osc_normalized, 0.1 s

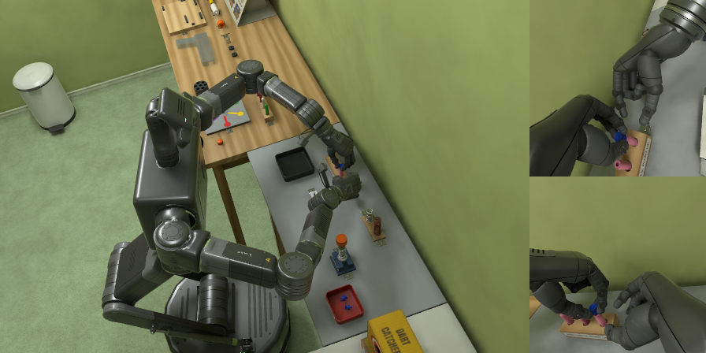R 528 125 76, -11 80 -59, 99 13 0, 14, tips 14 26 125, 15 67 126, 7 43 74, -10 40 66, -22 39 59. L 523 170 81, 0 0 -100, -87 50 0, 6, tips 15 -37 124, 24 -57 125, 7 -59 125, -9 -40 61, -20 -39 55. Base. Camera 416 -1013 1466, -8 64 -76, 99 -3 -14

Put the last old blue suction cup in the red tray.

[0.000, 0.000, 0.000, 0.000, 0.000, 0.000, 0.71, 0.000, 0.000, 0.000, 0.000, 0.000, 0.000, 0.000, 0.000, 0.000, 0.000, 0.000, 0.000, 0.000, 0.000, 0.000, 0.000, 0.000, 0.013, 0.000, 0.000, 0.000, 1.00, 0.000, 0.000, 0.000, 0.000, 0.000, 0.000, 0.000, 0.000, 0.000, 0.000, 0.000, 0.000, -0.004, 0.000, -0.008, 0.000, 0.000, 0.000]
